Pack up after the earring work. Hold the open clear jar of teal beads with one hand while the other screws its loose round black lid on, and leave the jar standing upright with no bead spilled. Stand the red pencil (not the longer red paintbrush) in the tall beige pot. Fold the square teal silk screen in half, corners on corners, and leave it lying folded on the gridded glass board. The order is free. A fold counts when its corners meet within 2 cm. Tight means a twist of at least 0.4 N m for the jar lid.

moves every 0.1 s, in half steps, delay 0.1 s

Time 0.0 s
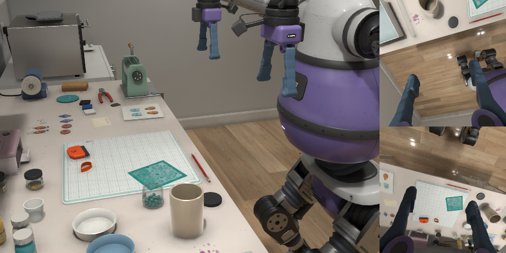C523 R513570543500600500528500404100e512528622 L545567453500600500472500596100e622508432

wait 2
L501498496
L504496489501498503500
L508494482503496503500
L513492475503494503500e525508494
L515492469503492505500e532510494
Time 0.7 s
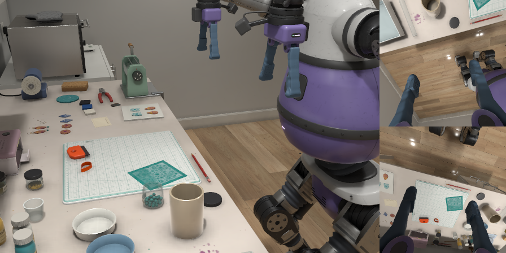C523 R513570543500600500528500404100e512528622 L546566449498600502469498595100e626510431

L517492463504492506500e537518489
L520492458508492507500e540524488
L523494457510492508500e544530488
L527498458509492510500e542536487
L527502458509492510500e545542486
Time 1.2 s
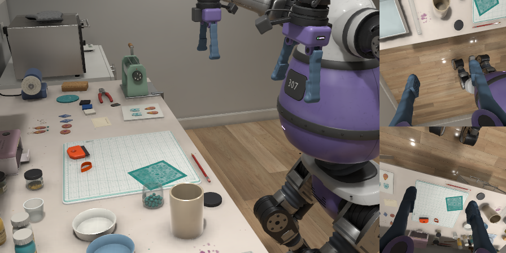C523 R513570543500600500528500404100e512528622 L551564439491599508463489592100e635515428

L526506460514494509500e541552484
L525514462516496510500e537558485
L521520469518498510500e534566486
L514524477519500513500e523570487
L507528485519504513500e515574488
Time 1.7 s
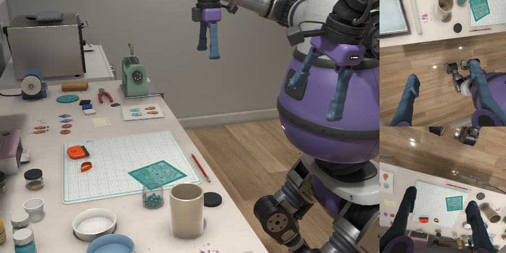C523 R513570543500600500528500404100e512528622 L558568429479595524462469587100e647535424

L497532495520508511500e502578488
L487536506521512511500e487582487
L477536518521516513500e478582490
L466532531519520513500e465578492
L454526542517526512500e449572495
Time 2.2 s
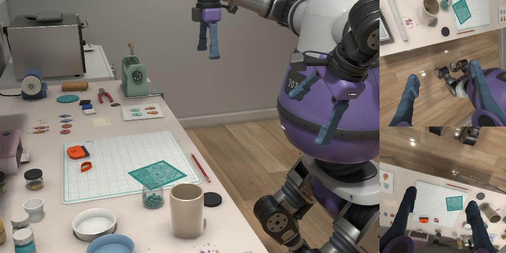C523 R513570543500600500528500404100e512528622 L554577432473585545478449583100e643557421

L446518554516530514500e431568498
L442510560513534513500e419558502
L441506562508534509500e411544506
L438504564504532506500e406528508
L436508559501524498500e408510511
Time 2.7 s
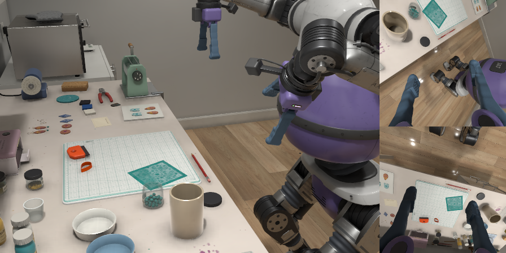C523 R513570543500600500528500404100e512528622 L538580448482577561509440579100e620571422

L431510555496514492500e409494513
L431510553491508489500e412484517
L434510552487506489500e418476519
L439506549482504490500e423466521
L443500544480504491500e431460523
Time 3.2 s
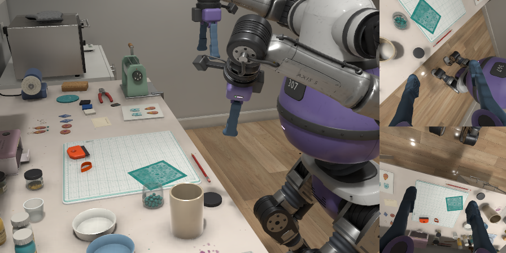C523 R513570543500600500528500404100e512528622 L520583462496584554511446584100e596566427

L449496540477502492500e437448523
L453494533475500494500e443446525
L458490524474500495500e451448526
Re500500500 L463486517473500497500e457446528
L465484509471498499500e466446526
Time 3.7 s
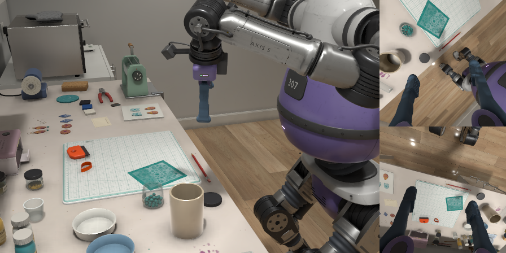C523 R513570543500600500528500404100e512528622 L507581470502594533509467594100e580551434

L468480506473496499500e465446528
L474478502475496500500e472450526
L479480499476496502500e480454523
L480482495478496503500e487458521
L483480494482496502500e487464519
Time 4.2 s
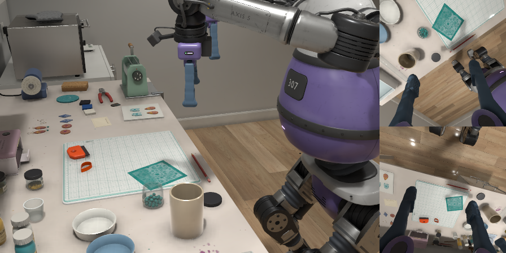C523 R513570543500600500528500404100e512528622 L500575471501600510506490599100e573538441

L487482494487496502500e490470516
L491486495489496502500
L495490496491498501500
L496494499
L498498499
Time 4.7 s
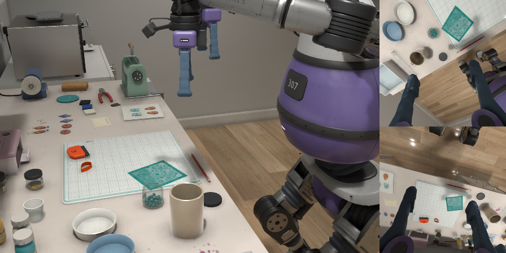C523 R513570543500600500528500404100e512528622 L498572469500600500503500600100e572533444

hold
hold
R500504500 L500504500
R500512500e500512500 L500512500e500508500
R500524500e500524500 L500524500e502522501
R500536500e500536500 L500536500e500536500
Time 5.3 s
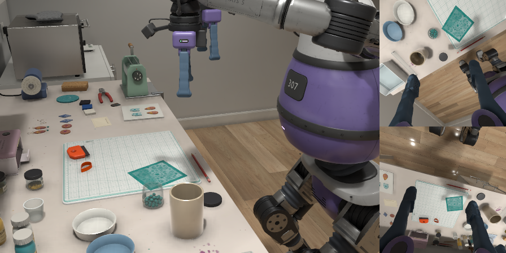C523 R513572543500600500528500404100e512531622 L498574469500600500503500600100e572536444

R500546500e500544500 L500546500e501542498
R500554500e497550501 L500554500e501548498
R500550500e498546499 L500550500e501546498
R500542500e500540500 L500542500e500542500
R500540500e500540500 L500540500e500540500
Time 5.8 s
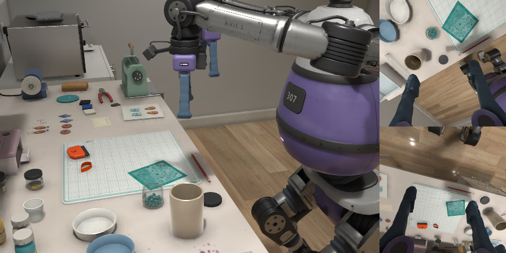C523 R513585543500600500528500404100e512543622 L498587469500600500503500600100e572548444

R500538500e500538500 L500538500e499538502
R500538500e500538500 L500538500e499540502
R500540500e500542500 L500540500e500542500
R500540500e500542500 L500542500e500542500
R500542500e500542500 L500542500e500542500
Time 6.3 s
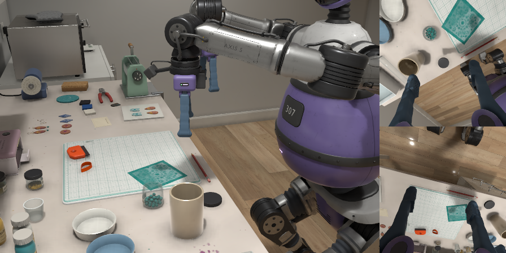C523 R513595543500600500528500404100e512552622 L498596469500600500503500600100e572557444

R500542500e500542500 L500542500e500542500
R500540500e500542500 L500540500e500540500
R500538500e500540500 L500538500e500540500
R500532500e501536498 L500530500e499536502
R500520500e503526499 L500520500e499526504
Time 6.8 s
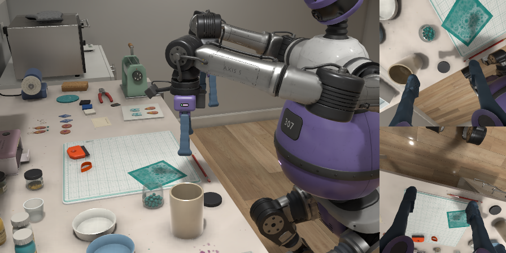C523 R513607543500600500528500404100e512565622 L498609469500600500503500600100e572570444

hold
R500500500
hold
hold
hold
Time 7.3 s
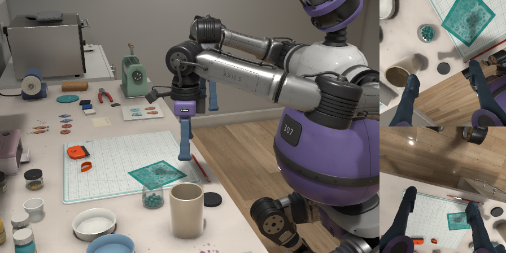C523 R513608543500600500528500404100e513566622 L498610469500600500503500600100e572571444

L484512497500500500495
L465526492498500499486
L447538488498502499500
L437544485499502502487
L436546483499502502500
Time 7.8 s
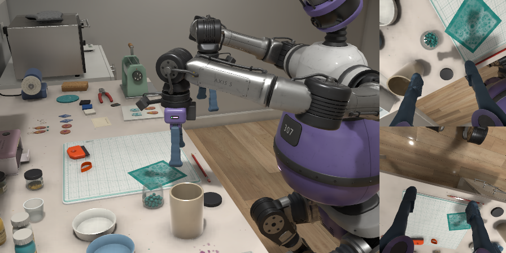C523 R513608543500600500528500404100e513566622 L489616468501600500504500600082e564575451

L442544485499502502497
L455532489
L468520494499502502500
L482510496
hold
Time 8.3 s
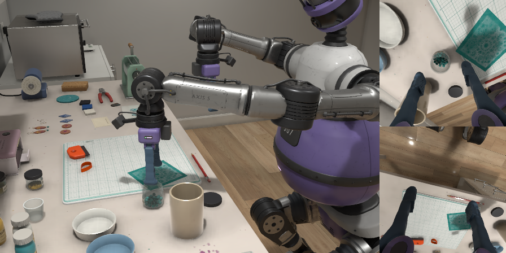C523 R513608543500600500528500404100e513566622 L477625465500600500506500600074e556579462

L500500500
hold
L500502500
L504514495
L507526492
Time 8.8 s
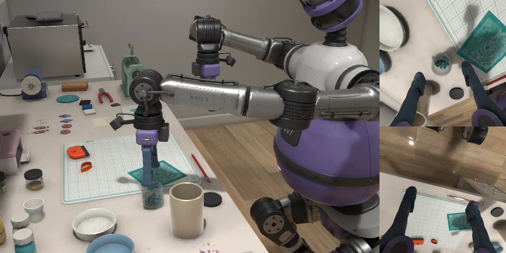C523 R513608543500600500528500404100e512566622 L477625464500600500506500600074e557580461

L504532493
L501532498
L500532500e501508496
L500532500
L500530500
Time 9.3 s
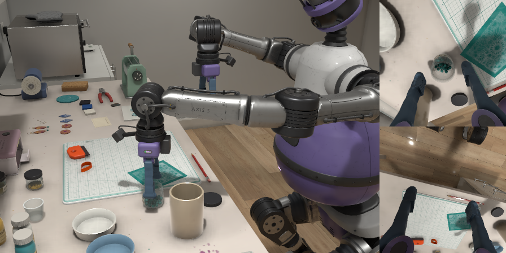C523 R513609543500600500528500404100e512566622 L477634463500600500506500600074e558583459

L500526500
L500516500
hold
hold
L501500498500500500464
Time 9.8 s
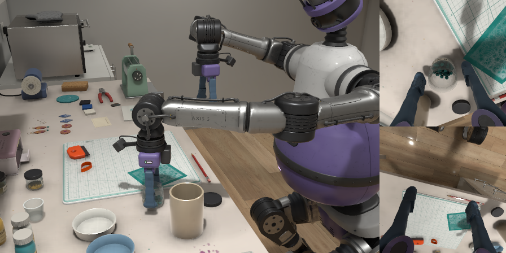C523 R513608543500600500528500404100e512566622 L477639463500600500506500600074e558585458

hold
L500500500
hold
hold
hold
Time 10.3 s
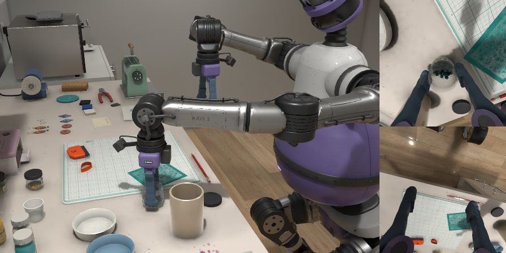C523 R513608543500600500528500404100e512566622 L477639463500600500506500600049e558585458

hold
hold
R505502497492510491500 L501478503
R510506497484522480497 L505456504
R514510496477534469500 L506442506
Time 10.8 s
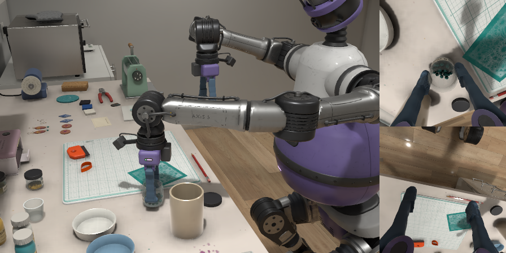C523 R514609542507600494520493402100e512569624 L478634464499600500506500600049e558583458

R515510492470542463496 L509440510
R517510493468546457500 L519444519
R517510493466546457500 L531454532
R517510493466546457500 L549472548e532480462
R515508492466548457500 L565488562501498498500e536486457
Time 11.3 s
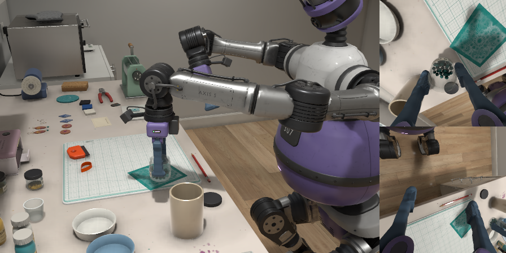C523 R519612540533584457470466411096e510584641 L485621471499600499506501600049e563577452

R515506492464548456496 L572496569e534490463
R513508492464548456494 L573502571
R511508491467546455500e527554570 L573502571501498498500
R513506494466546457500 L575502572
R510506495466548457500 L575502572
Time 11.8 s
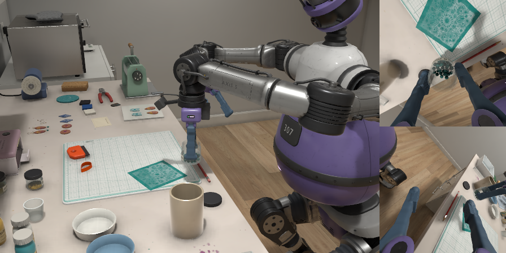C523 R522614538532549419422466448090e517600661 L505621490499600499504501600049e570575444

R508508494466548457496 L572502569
R506506494469542462500 L560502558501498498500
R506504494473536468500 L549502548e499492504
R510502491476530471500e499454510 L539502541e499490504
R510502482480522478500e478406484 L526500528
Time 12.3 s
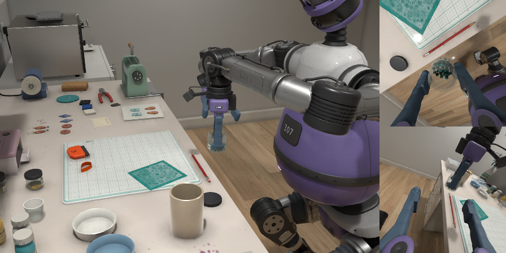C523 R525616536509517402401489489086e522601670 L521621505500600499503501600049e571573444

R501506477488518485500e470410463 L516500516
R494512475492516487500e476444454 L511500512
R497514472491514489500 L511502512
R498516455494510492500 L508500507
R498518436
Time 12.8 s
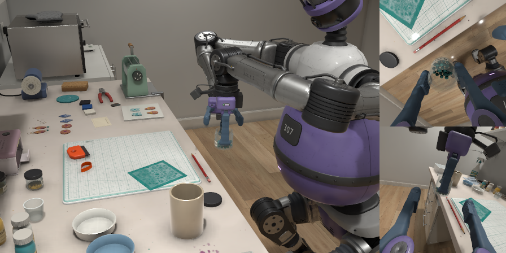C523 R525618528497507400400500503086e515588658 L524621508500600499503501600049e571573444

R497516440
R498512457
R499506478
hold
R500500500
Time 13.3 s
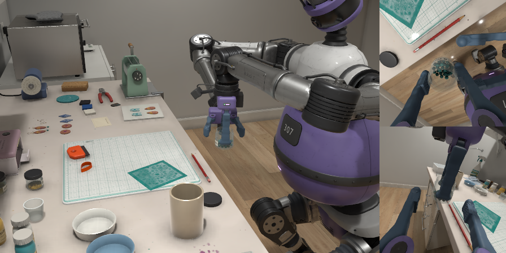C523 R524621518497507400400500503086e511588646 L524621508500600499503501600049e571573444

hold
R501500498
R499500483
R499502466
R500504456
R498504455
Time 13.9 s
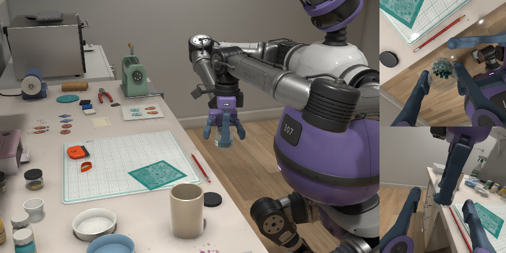C523 R524622512497507400400500503086e510588640 L524621508500600499503501600049e571573444

R497502459e495494452
R499502466
R501502479 L500500500
hold
R500500500
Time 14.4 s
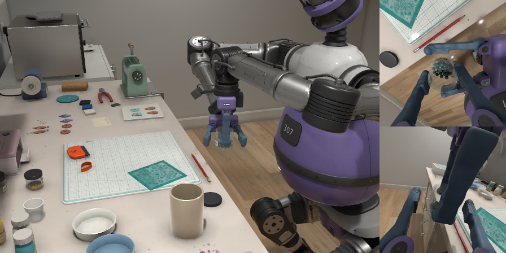C523 R524622504497507400400500503086e509588632 L524621508500600499503501600049e571573444

R499500502500500500460
R499500502500500500460
R500500500500500500460
R500500500500500500465
hold
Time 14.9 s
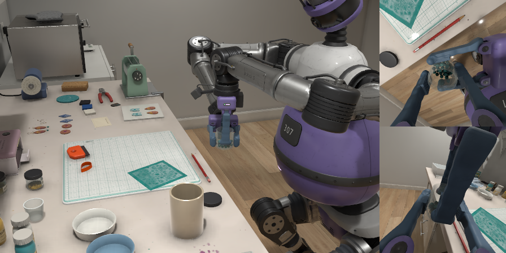C523 R524622504497507400400500503047e509588632 L524621508500600499503501600049e571573444

hold
hold
hold
L500500500502500501529
hold
L500500500500500500500
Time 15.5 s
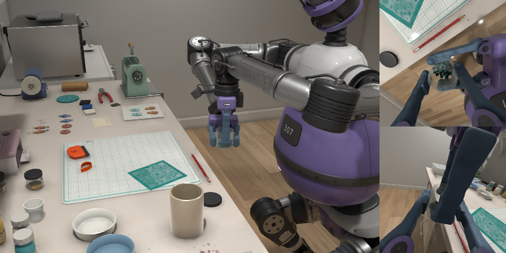C523 R524622504497507400400500503046e509587632 L524621508500600500503500600049e571573444

R500500500
hold
hold
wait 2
L500492500
L500474500
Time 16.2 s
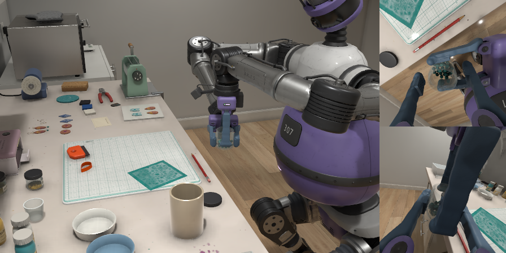C523 R524622504497507400400500503046e509588632 L524621508500600499503501600078e571573444

L500460500
L500454500
L497450495
L495446490
L491456470
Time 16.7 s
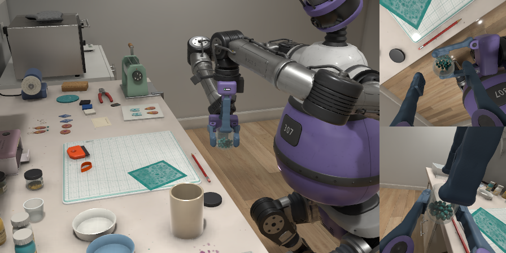C523 R524622504497507400400500503046e509588632 L524609508500600500503500600078e572569445

L484480440e524494479
L478498421
L478504423
L483508439500492500500
L489514463500476500500
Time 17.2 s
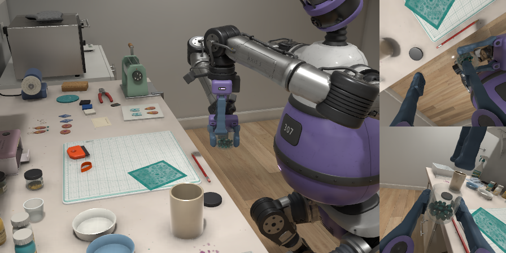C523 R524622504497507400400500503046e509588632 L519606490500600500501500600078e578569439

L493520477498456499500
L493526477498440499500
L493532472499428502500e515506488
L491534470499424502500e515506488
L491534470500424500497e512508489
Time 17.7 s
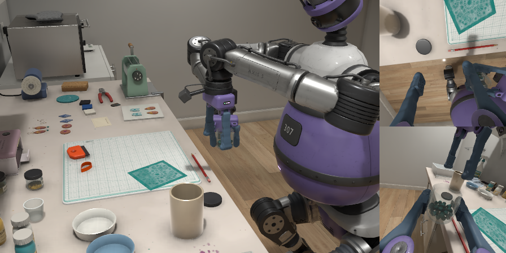C523 R524622504497507400400500503046e509588632 L517613482500600499447500585078e581571437

L491534470500422500500e510508491
L491536470500422500500e510510491
L491536470500424500500e507514492
L491536470500424500500e510514491
L491534470500422500500e509510492
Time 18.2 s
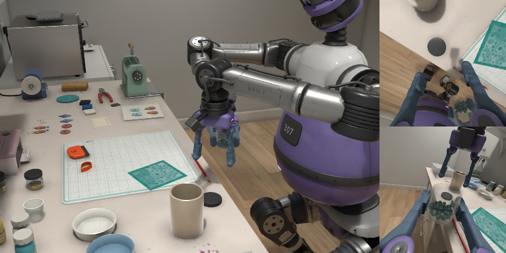C523 R524622504497507400400500503046e509588632 L514623474501600500404501527075e583574434

L493532470500424500500e506508494
L493530472500430500500e506510494
L493526477500442500500e504510495
L494520481499456502500e503506497
L498512489499472502500
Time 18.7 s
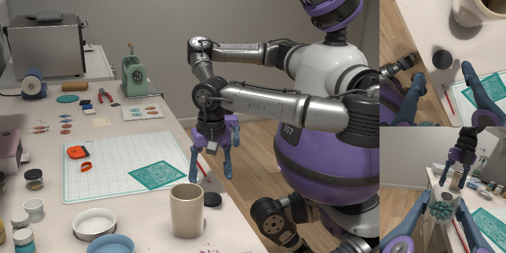C523 R524622504497507400400500503046e509588632 L512631467501600500405501468075e585577433

L499504496
L500500500500498500500
hold
hold
L502512501
L506524502
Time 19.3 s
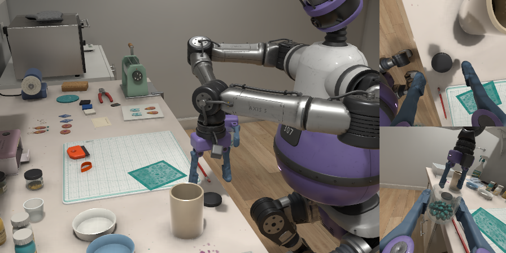C523 R524622504497507400400500503046e509588632 L512631466500600500407500463075e585577432

L506530502
L502530501
L500530500
L500528500
L500526500
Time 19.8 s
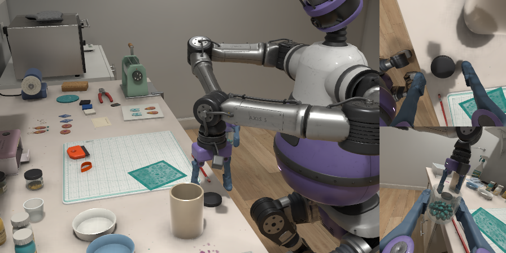C523 R524622504497507400400500503046e509588632 L513640466500600500407500463075e585581432

L500524500
L500514500
hold
hold
L500500500500500500467
hold
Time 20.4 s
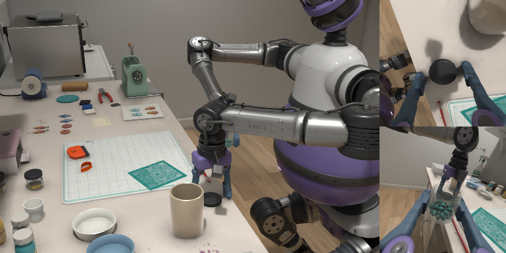C523 R524622504497507400400500503046e509588632 L513643466500600500407500463075e585582432

hold
hold
hold
hold
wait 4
L502488501
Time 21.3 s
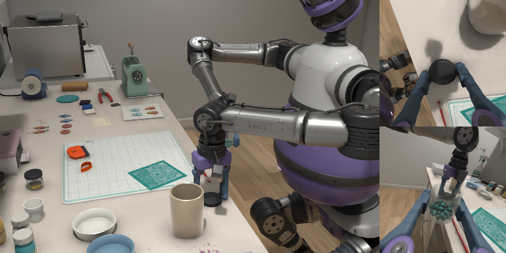C523 R524622504497507400400500503046e509588632 L513643466500600500407500463053e585582432

L501466503
L503438505
L502416507e503460505
L504404508498502499500
L503400510
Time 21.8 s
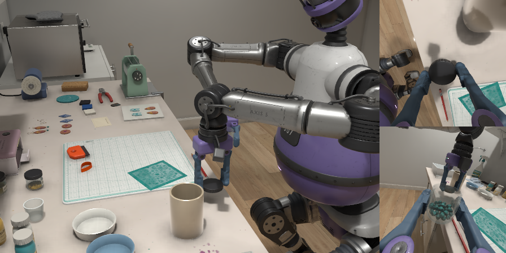C523 R524622504497507400400500503046e509588632 L514628468500600500407500463053e585575433

L509408522
L519422542
L531446565500502500500e496470513
L538474582e493474515
L539492589500502500500e489482515
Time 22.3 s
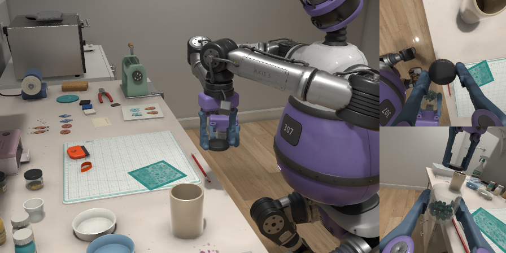C523 R524622504497507400400500503046e509588632 L519608479500600499406500465053e584566436

L539498585e484486516
L531500570503502499500e484488516
L523500552
L513500530
L504500512
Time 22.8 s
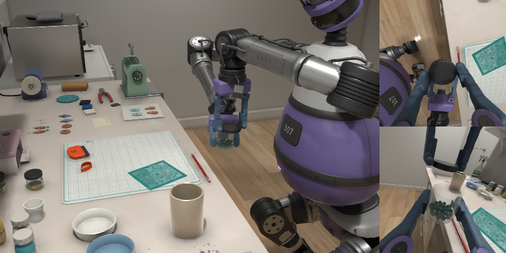C523 R524622504497507400400500503046e509588632 L527608498500600499406500466053e581563440

hold
hold
hold
L496502513
L490506528
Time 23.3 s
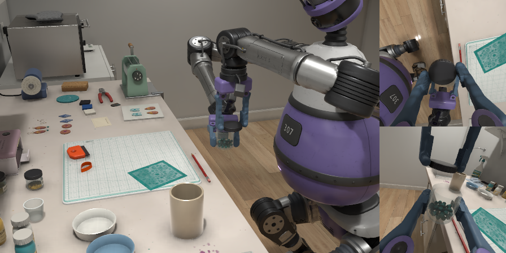C523 R524622504497507400400500503046e509588632 L527608499500600500406500466053e581563440

L487508538
L485508537500498500500
L488508530
L493508521
L496510511
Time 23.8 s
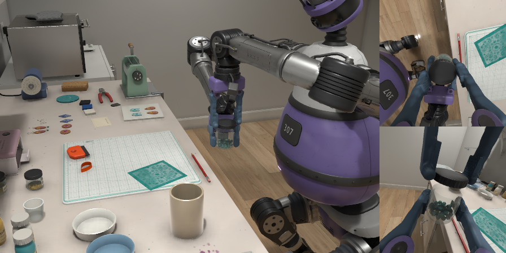C523 R524622504497507400400500503046e509588632 L524610508501600500406500465053e573563446

L496510505
L499510502
L500510500
hold
hold
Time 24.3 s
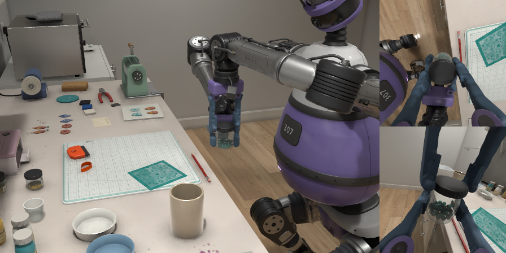C523 R524622504497507400400500503046e509588632 L524612509500600500406500465053e573564446

hold
L500502500
L501506498
L503506499500510500500
L502506501500528500500
L500506500500552500500
